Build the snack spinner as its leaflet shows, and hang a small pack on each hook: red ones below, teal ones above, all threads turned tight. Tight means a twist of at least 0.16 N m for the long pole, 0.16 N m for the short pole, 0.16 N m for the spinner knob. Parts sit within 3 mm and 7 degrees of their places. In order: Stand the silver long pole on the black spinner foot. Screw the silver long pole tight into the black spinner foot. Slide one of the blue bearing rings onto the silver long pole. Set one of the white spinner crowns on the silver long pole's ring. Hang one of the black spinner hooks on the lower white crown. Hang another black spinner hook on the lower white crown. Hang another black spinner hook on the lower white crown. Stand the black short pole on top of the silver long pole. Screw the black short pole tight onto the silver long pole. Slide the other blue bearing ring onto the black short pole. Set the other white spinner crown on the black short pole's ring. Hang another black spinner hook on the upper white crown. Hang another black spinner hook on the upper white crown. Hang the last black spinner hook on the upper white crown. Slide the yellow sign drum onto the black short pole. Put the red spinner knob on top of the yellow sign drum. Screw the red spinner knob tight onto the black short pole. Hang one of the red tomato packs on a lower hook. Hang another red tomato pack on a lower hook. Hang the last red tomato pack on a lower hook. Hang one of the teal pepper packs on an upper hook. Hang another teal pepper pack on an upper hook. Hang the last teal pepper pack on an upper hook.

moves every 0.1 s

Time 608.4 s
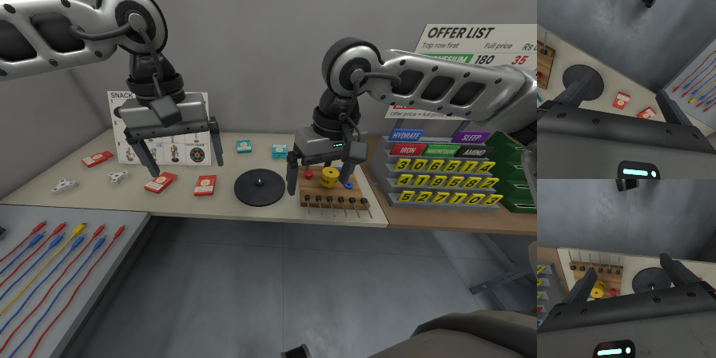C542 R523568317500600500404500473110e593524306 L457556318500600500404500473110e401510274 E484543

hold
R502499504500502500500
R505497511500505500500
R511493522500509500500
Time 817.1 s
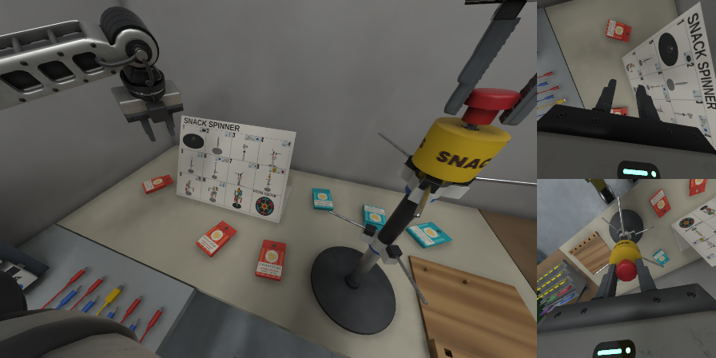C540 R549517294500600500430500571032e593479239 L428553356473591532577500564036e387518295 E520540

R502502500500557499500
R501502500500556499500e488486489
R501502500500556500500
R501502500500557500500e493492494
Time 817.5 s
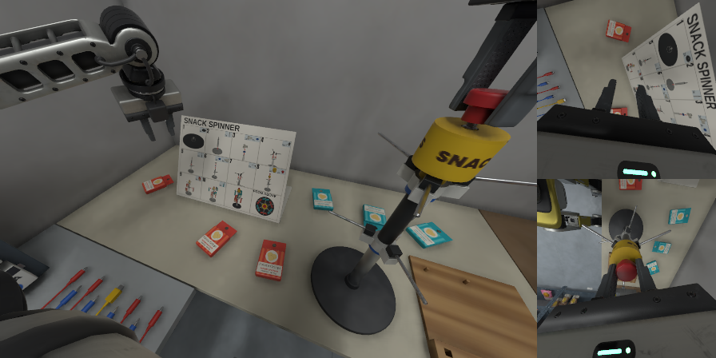C540 R549517294501600500508500600032e588473234 L428553356473591532577500564036e387518295 E520540

R501502500499557500500e497497498
R501502500499557500500e499500500
R501502499500556500500e499500499
R501502499500556499500e500499499
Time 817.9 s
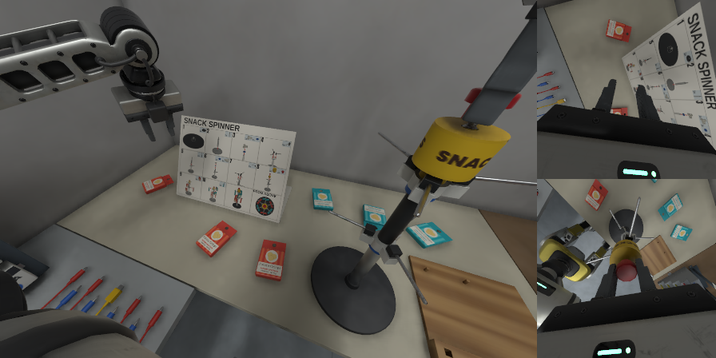C540 R549517294500600499581500559032e587472233 L428553356473591532577500564036e387518295 E520540

R501502500500557500500e501501501
R500502500500557500500e502502502
R500502500500557500500e500500500
R501502500500556500500e500499499
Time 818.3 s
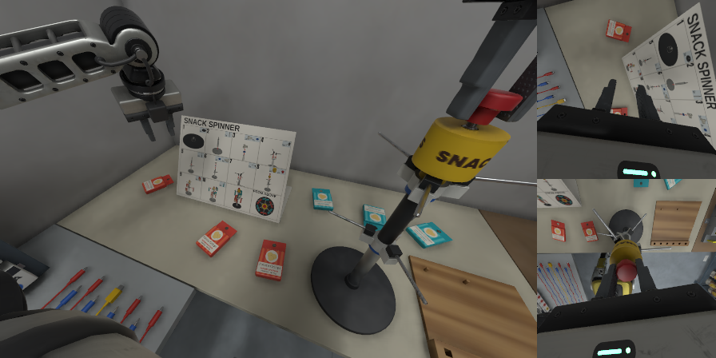C540 R549517293500600499597500477032e587472233 L428553356473591532577500564036e387518295 E520540

R500502500500556500500e500500500
R500503500500557500500e500501500
R500503500500557499500e501501501
R501503500499557499500e501501502
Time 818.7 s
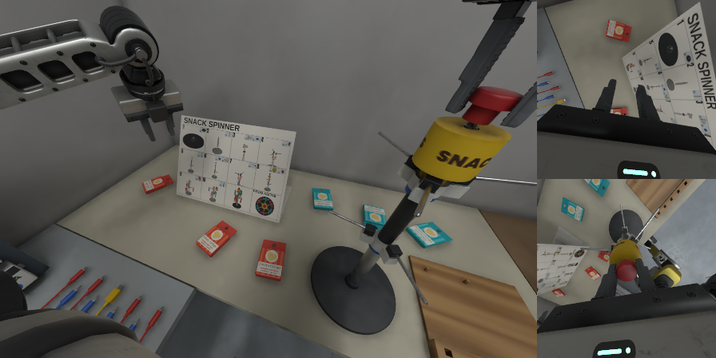C540 R549517293500600500546500411032e587472233 L428553356473591532577500564036e387518295 E520540

R501503501500557500500e500499500
R500503501500556500500e499500499
R500503500500552500500
R501503501500533499500
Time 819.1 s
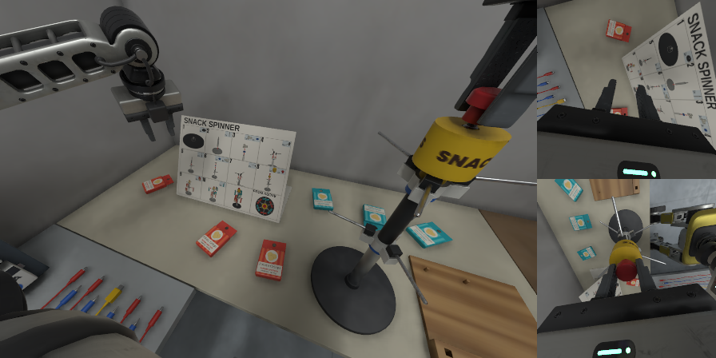C540 R549517293499600499465499406033e586471232 L428553356473591532577500564036e387518295 E520540

R501502500500512499500
hold
hold
R500500500500500500500
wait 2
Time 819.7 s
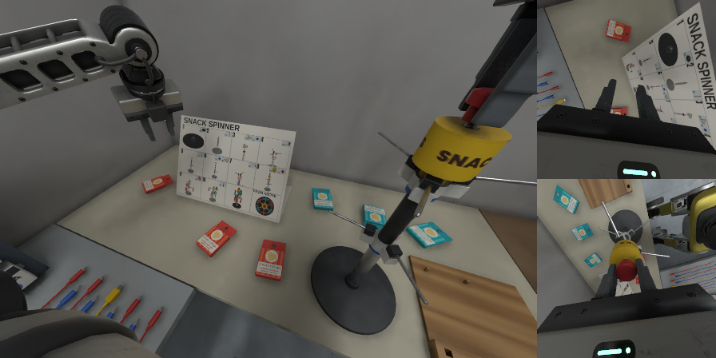C540 R549517293499600499456499410032e585470232 L428553356473591532577500564036e387518295 E520540

hold
R501500500500500500511
hold
hold
hold
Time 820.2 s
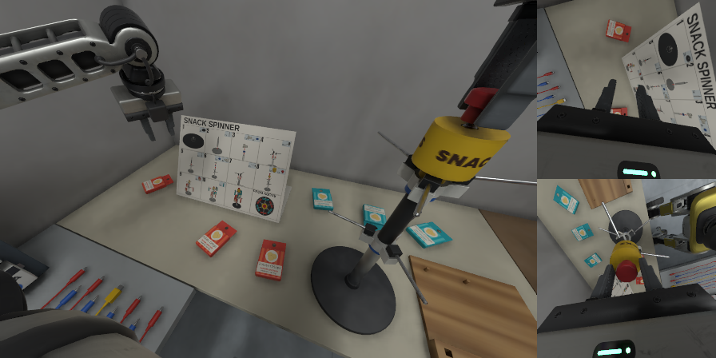C540 R549517293499600499456499410043e585470232 L428553356473591532577500564036e387518295 E520540

R500501500500491500500
R500501499501469499500
R500501499501451499500
R500501500500445500500
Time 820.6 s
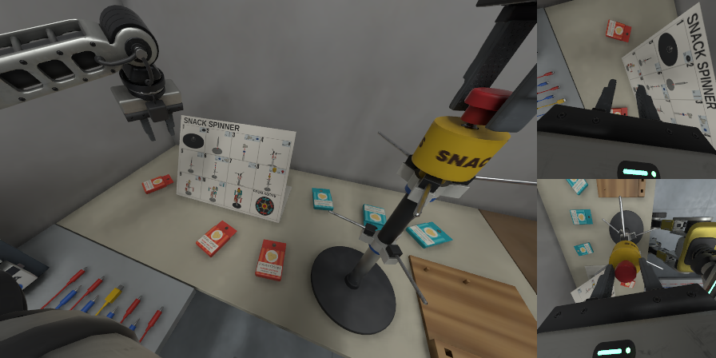C540 R549517293501600500497500400043e589473234 L428553356473591532577500564036e387518295 E520540

R500501500499444500500
R500500500500443500500e509512510
R500500500500443500500
R500500500500444500500
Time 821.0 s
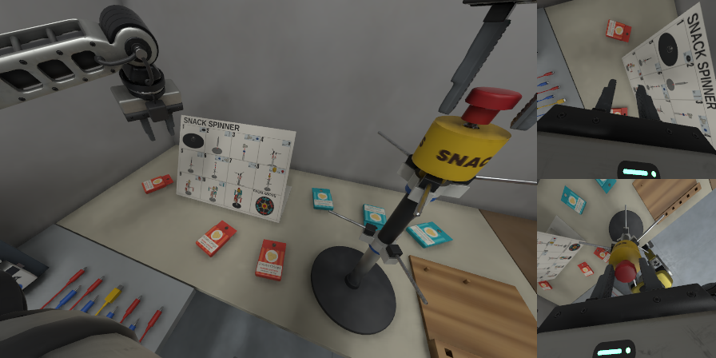C540 R549517293501600500575499433043e594479239 L428552356473591532577500564036e387518295 E520540

R501500501500444500500
R501500501500444500500e506511510
R500500500500444500500
R499500500500444500500e503506505
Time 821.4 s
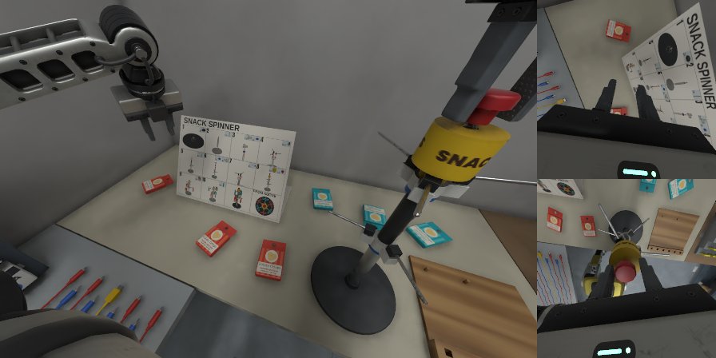C540 R549517293501600500599499513043e597485244 L428553356473591532577500564036e387518295 E520540

R500501500500443500500e501501501
R500500500500443499500e500500500
R500500500500444500500e500500500
R500500500500444500500e501502501
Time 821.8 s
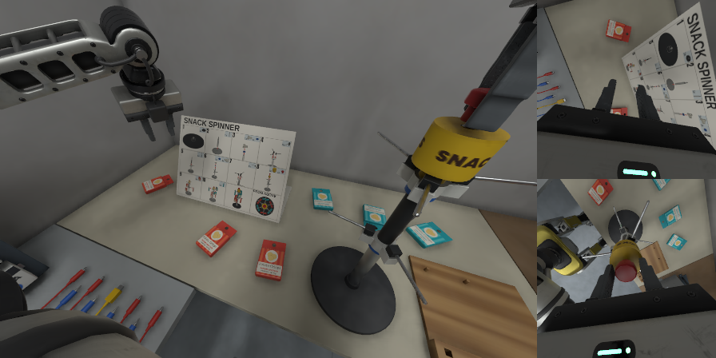C540 R549518293501600501554499584043e597485244 L428553356473591532577500564036e387518295 E520540

R500500500500443500500e501501500
R500500500500443500500e500500500
R500500500500444500500e500501501
R500500500500444499500e499500500
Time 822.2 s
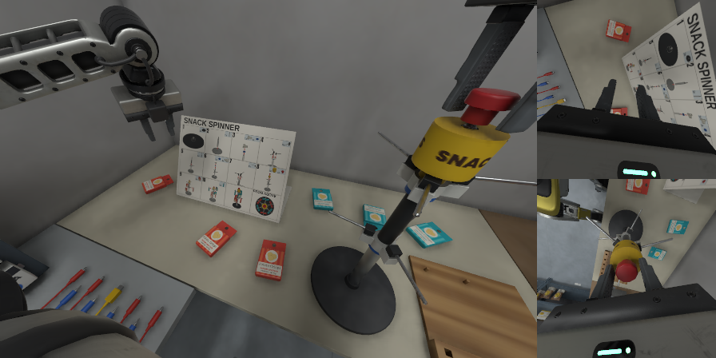C540 R549517293500600501470499595043e597486245 L428553356473591532577500564036e387518295 E520540

R500500500500443499500e499499500
R500500500499443500500e500500501
R500500500499444500500e500500501
R500500500500444500500e500501501
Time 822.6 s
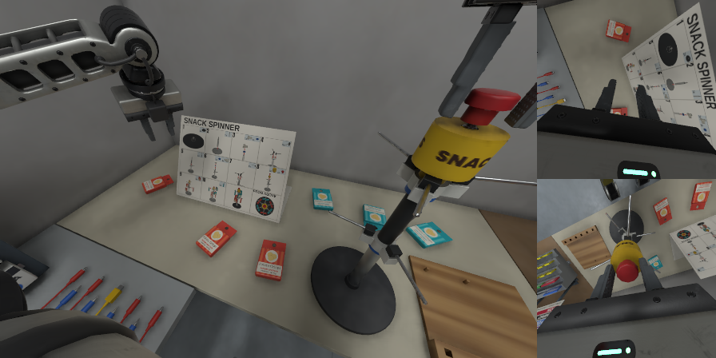C540 R549518293500600500408500539043e597486245 L428553356473591532577500564036e387518295 E520540

R500500500500443500500e500500500
R500500500500443499500
R500500500500453499500e502507506
R500501500500475500500
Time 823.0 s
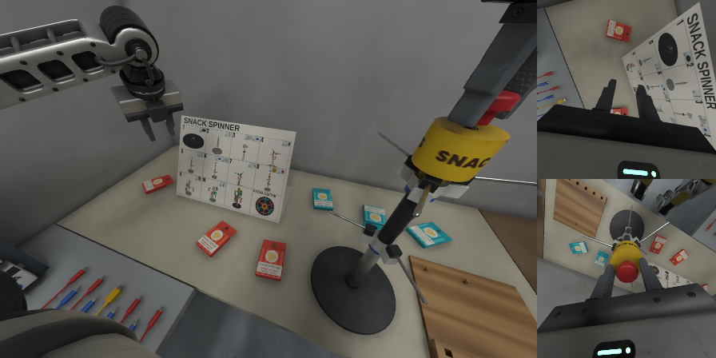C540 R549517293501600500409501460043e598488246 L428553356473591532577500564036e387518295 E520540

R500500500
hold
R500500500500500500500
hold
R500500500500500500460
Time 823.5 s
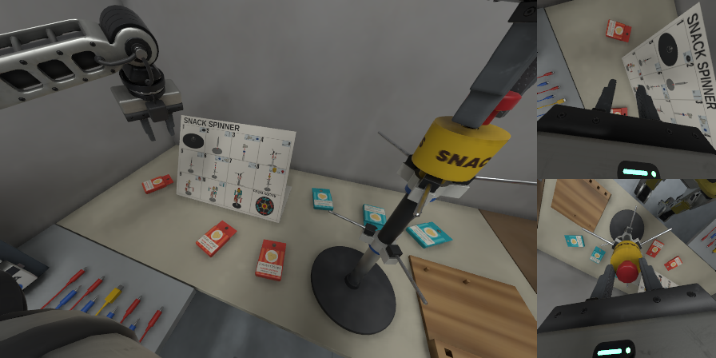C540 R549517293500600501411500454042e598488247 L428553356473591532577500564036e387518295 E520540

R500500500500500500460
R500500500500500500490
R501500500500500500490
R500500500500509500490
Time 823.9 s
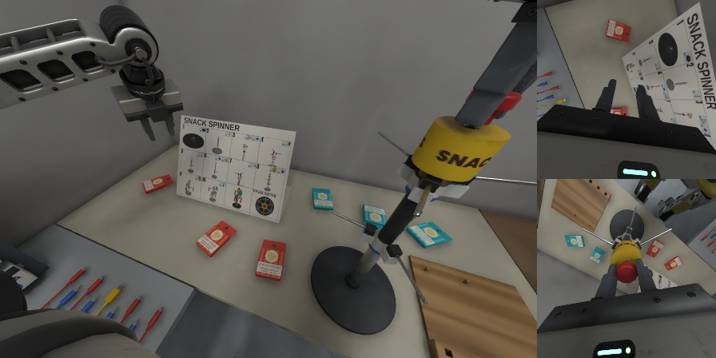C540 R549517293500600501411500455032e598488247 L428553356473591532577500564036e387518295 E520540

R500500500500532500500
R500500500500550500500e495488490
R500500500500555500500
R500500500500556500500e493486489
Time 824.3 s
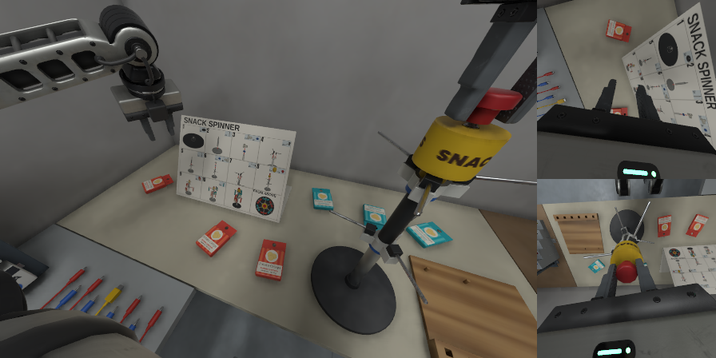C540 R549517293501600500404501527032e596484243 L428552356473591532577500564036e387518295 E520540

R500500500500557500500
R500500500500557500500e492486489
R500500500500556500500
R500500501500556500500e490487489
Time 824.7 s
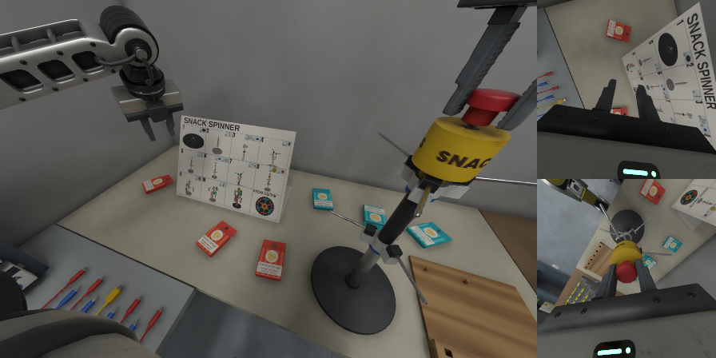C540 R549518293501600499458501591032e593478239 L428553356473591532577500564036e387518295 E520540

R500500501500557500500
R500500500500557500500e488486489
R500500500500556500500
R500500500500556500500e493493494
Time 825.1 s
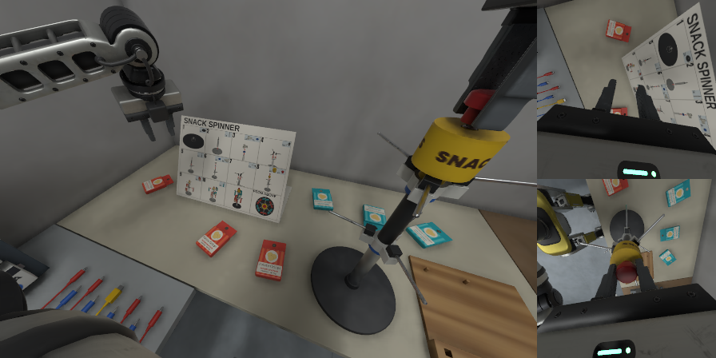C540 R549518294500600499543501590032e588472234 L428553356473591532577500564036e387518295 E520540

R500500501500556500500e498500499
R501500501500557500500e501502502
R501500501500557500500e501501501
R500500500500556500500e500499500
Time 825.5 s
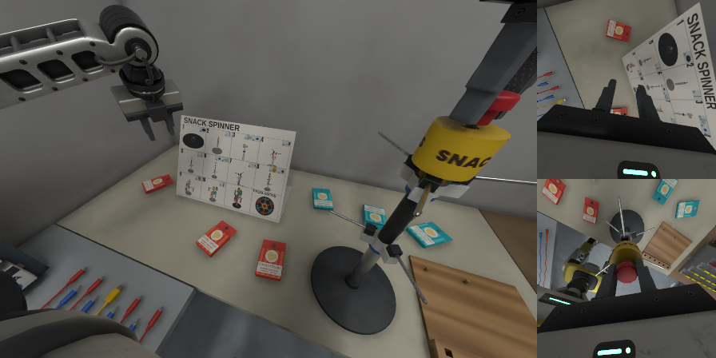C540 R549518294499600499597501526032e587472234 L428553356473591532577500564036e387518295 E520540

R500500500500556500500e500500500
R501500500500557500500e501500500
R501500500500557500500e501500500
R501500500500557500500e501501500
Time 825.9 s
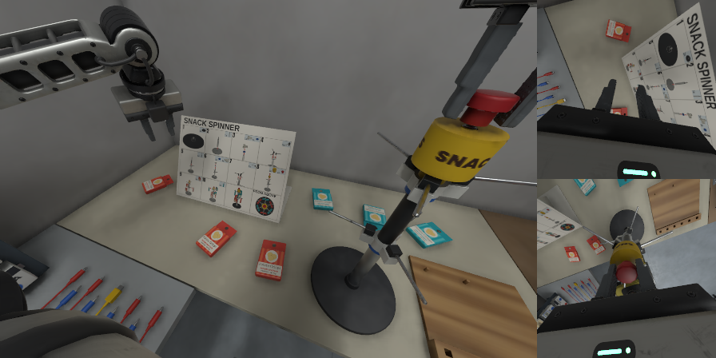C540 R549518294499600500582501443032e588472233 L428553356473591532577500564036e387518295 E520540

R501500500500557500500e501501500
R500500500500556500500e501501500
R500500500500556500500e499499500
R501500500500557500500e499499499
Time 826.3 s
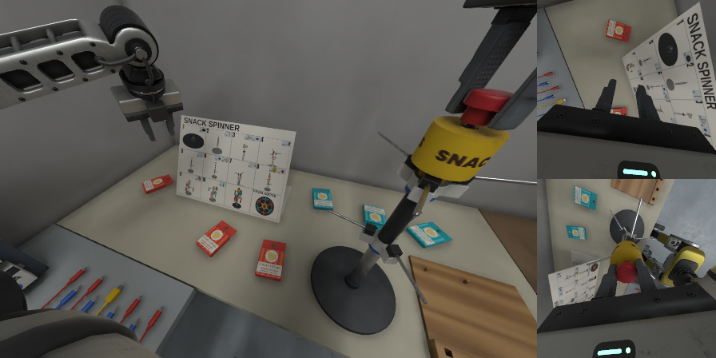C540 R549518294500600500509500400032e588472233 L428553356473591532577500564036e387518295 E520540

R500500500500557500500
R500500500500548500500
R500500500500525500500
R501500500500507500500
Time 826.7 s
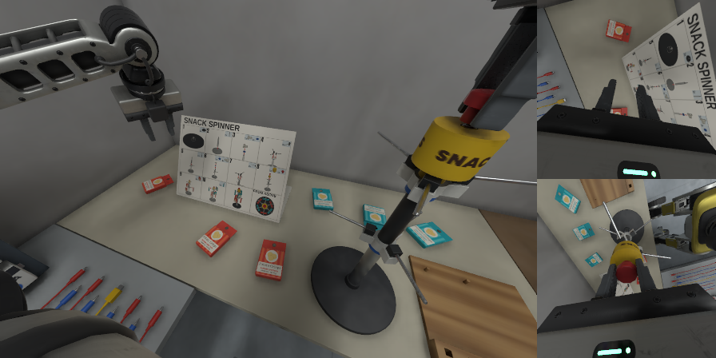C540 R549518294500600501456500410032e585470231 L428553356473591532577500564036e387518295 E520540

hold
hold
R500500500500500500511
hold
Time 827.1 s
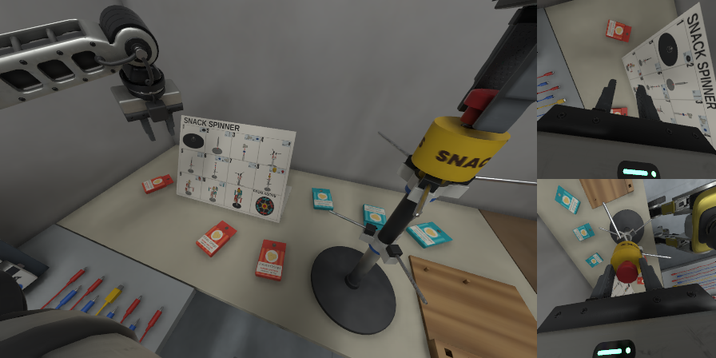C540 R549518294500600501455500411043e585470231 L428553356473591532577500564036e387518295 E520540

hold
R500500500
R500500500500491500500
R500500500500468500500
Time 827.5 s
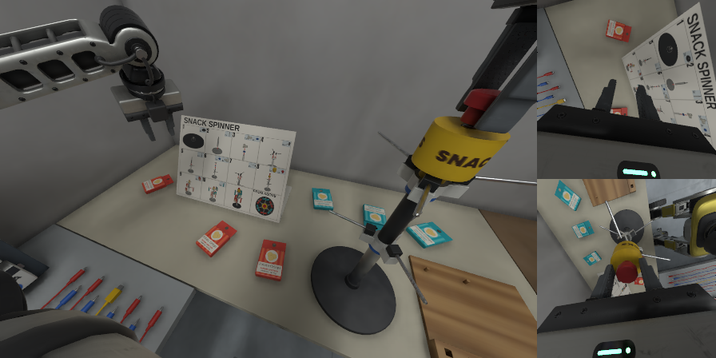C540 R549518294500600501467500406043e586470231 L428553356473591532577500564036e387518295 E520540

R500500500500450500500
R500501500500445500500
R500500500500444500500
R500500500500443499500
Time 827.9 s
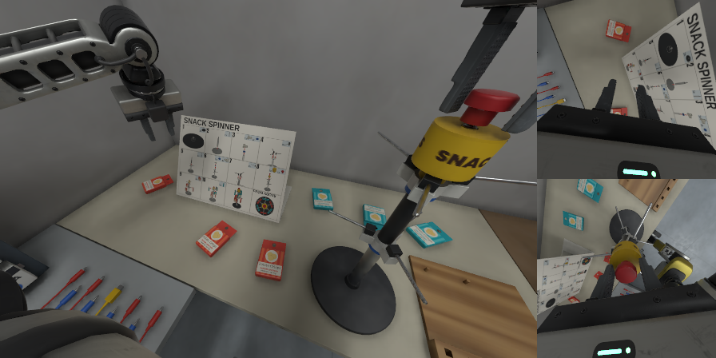C540 R549518293500600500549500413043e592476236 L428553356473591532577500564036e387518295 E520540

R500500501500444500500e508512511
R500501500500444500500
R500500500500444500500
R500500500500444500500
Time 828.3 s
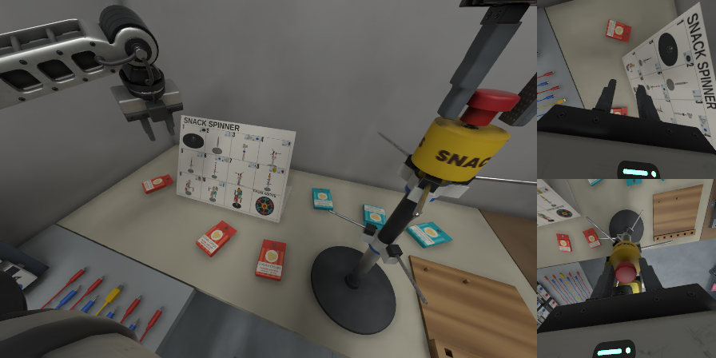C540 R549518294500600500598500481043e595482242 L428553356473591532577500564036e387518295 E520540

R500500500500443500500e505511510
R500500500500443500500e503507506
R499500500500444500500e501503503
R500500500500444500500e500500500
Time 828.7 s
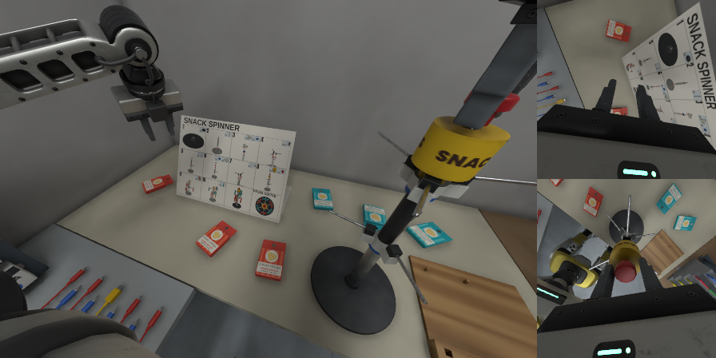C540 R549518294500600500578500563043e597486245 L428553356473591532577500564036e387518295 E520540

R500500500500443500500e500500500
R500500500500444500500e500501501
R500500500500444500500e500499499
R500500500500443500500e500500500
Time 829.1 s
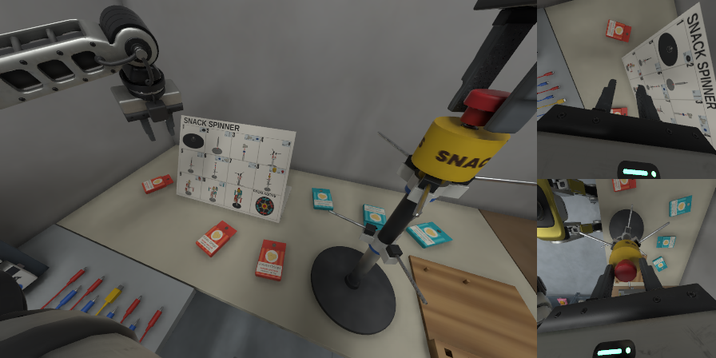C540 R549518294500600500502500600043e597486245 L428553356473591532577500564036e387518295 E520540

R500500500500443500500e500501500
R500500500500444500500e500499499
R499500500500444500500e501501501
R500500500500443500500e500501501
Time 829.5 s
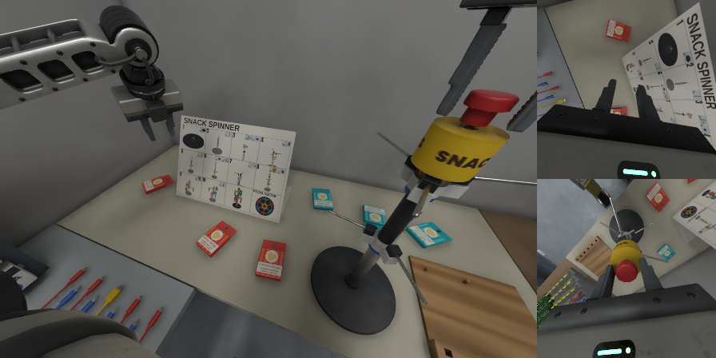C540 R549518294501600500425500566043e597486245 L428553356473591532577500564036e387518295 E520540

R500500500500443500500e499499499
R500500500500444500500e500501501
R500500500500444500500
R500500500499443500500e503511510
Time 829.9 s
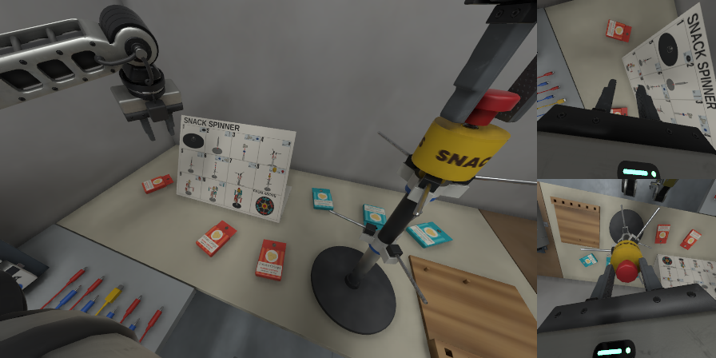C540 R549518294500600500401500485043e598488246 L428552356473591532577500564036e387518295 E520540

R500501501499452500500
R499500500500475500500
R500500500
hold
R500500500500500500500
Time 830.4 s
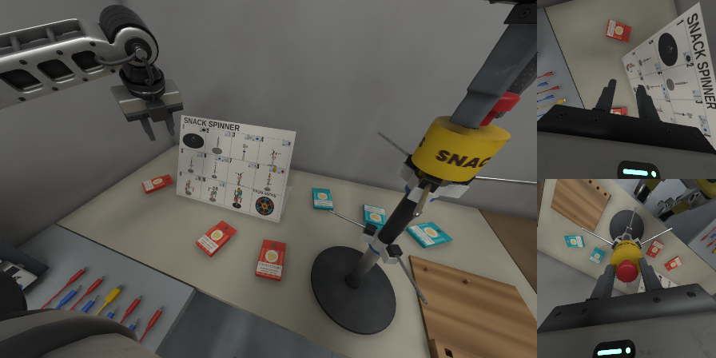C540 R549518294500600500411500454043e598490249 L428553356473591532577500564036e387518295 E520540

R500500500
hold
R500500500500500500460
R500500500500500500460
R500500500500500500460
R500500500500500500490
